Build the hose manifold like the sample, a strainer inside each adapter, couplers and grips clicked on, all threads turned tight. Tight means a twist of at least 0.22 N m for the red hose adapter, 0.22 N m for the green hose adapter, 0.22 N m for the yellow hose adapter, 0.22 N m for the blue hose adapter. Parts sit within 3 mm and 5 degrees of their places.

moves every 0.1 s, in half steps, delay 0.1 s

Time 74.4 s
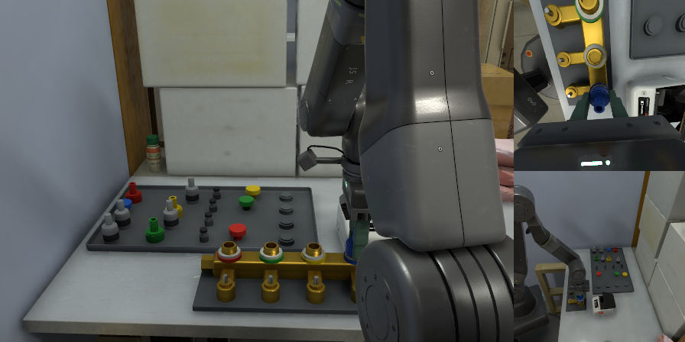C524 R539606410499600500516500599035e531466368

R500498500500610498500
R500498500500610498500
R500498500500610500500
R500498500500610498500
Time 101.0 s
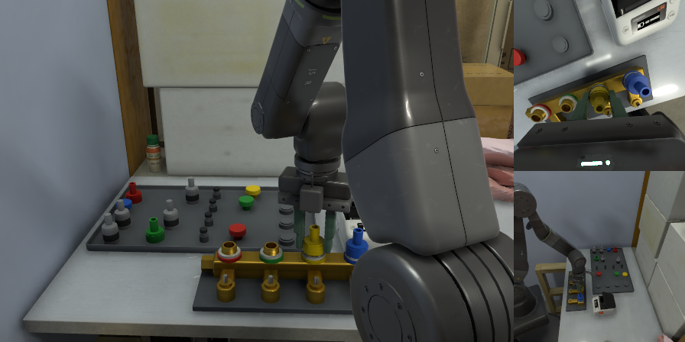C524 R522606411500600500592500460035e523466366

R500504500500600500500
R500504500500598500500
R500504500500598500500
R500504500500600498500
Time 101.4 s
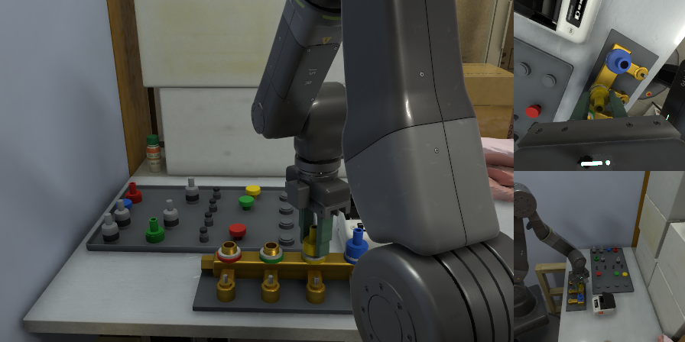C524 R522606411500600500548500412035e523466366

R500504500500600498500
R500504500500600498500
R500504500500600498500
R500504500500600498500
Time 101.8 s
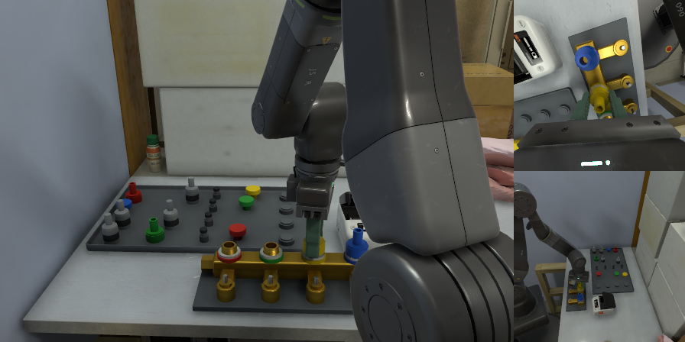C524 R522606411500600500467500406035e523466366

R500504500500592498500
R500504500500558498500
hold
hold
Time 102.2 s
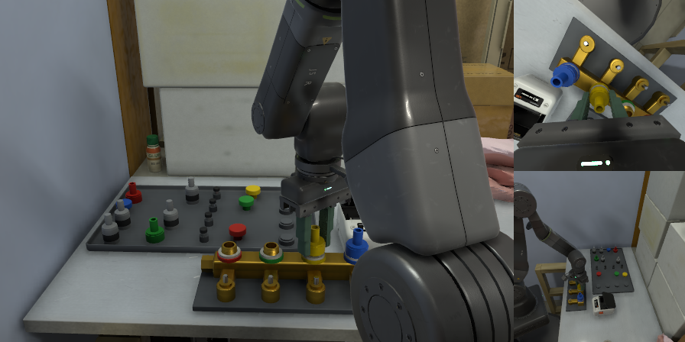C524 R522606411500600500419500442035e523466366

hold
R500502500500500498512
hold
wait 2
R500502500
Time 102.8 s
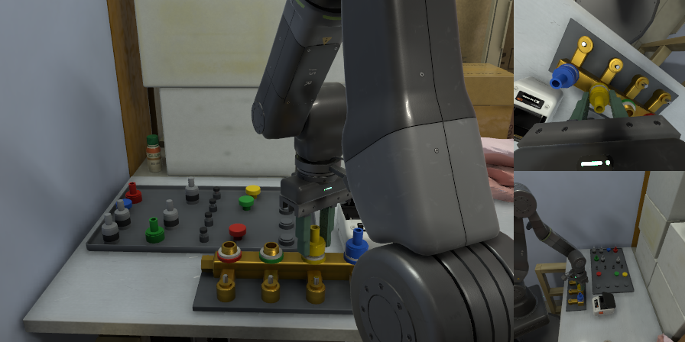C524 R522606411500600500418500443045e523466366

R500500500500500500500
R502500500500476500500
R502500500500432500500
R500500498500402500500
